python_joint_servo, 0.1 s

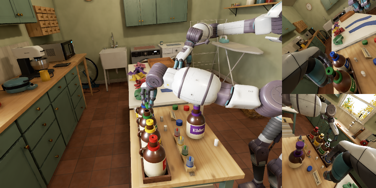R joints 84 63 -76 121 66 -61 30, 621 -201 317, 0 0 -100, 87 50 0, 41, tips 22 27 153, 34 89 155, 9 88 154. L joints 70 14 -44 60 72 -68 -46, 871 -17 219, 10 -8 -99, -33 94 -11, 27, tips 22 -35 153, 34 -84 154, 9 -82 154. Torso joints 553. Camera 925 804 664, -2 -91 -42, -100 6 -8
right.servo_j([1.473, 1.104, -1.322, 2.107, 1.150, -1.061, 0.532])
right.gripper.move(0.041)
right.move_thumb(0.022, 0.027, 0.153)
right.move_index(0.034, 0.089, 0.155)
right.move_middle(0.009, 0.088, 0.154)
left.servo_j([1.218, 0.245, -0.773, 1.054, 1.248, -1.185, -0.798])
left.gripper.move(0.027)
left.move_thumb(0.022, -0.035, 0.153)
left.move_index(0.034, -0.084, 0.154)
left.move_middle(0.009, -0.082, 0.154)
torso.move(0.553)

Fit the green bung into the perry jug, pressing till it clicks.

right.servo_j([1.474, 1.104, -1.322, 2.108, 1.150, -1.061, 0.533])
left.servo_j([1.218, 0.231, -0.774, 1.026, 1.240, -1.162, -0.819])
left.gripper.move(0.012)
left.move_thumb(0.023, -0.058, 0.146)
left.move_index(0.032, -0.074, 0.151)
left.move_middle(0.008, -0.071, 0.150)
